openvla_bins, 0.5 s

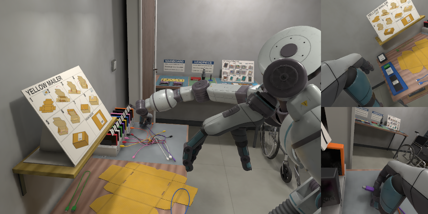R -130 154 1943, -22 86 46, 61 -24 75, 0, tips 25 50 131, 29 63 133, 9 55 87. L 145 140 627, -2 94 35, 100 4 -6, 119, tips 21 14 152, 30 -130 154, 6 -130 154. Base. Camera 825, 2 -94 -35

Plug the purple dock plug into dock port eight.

128 121 126 128 128 128 1 126 119 135 126 136 135 128 128 123 128 128 128 128 128 128 255 128 128 128 128 128 128 128 128 128 128 128 128
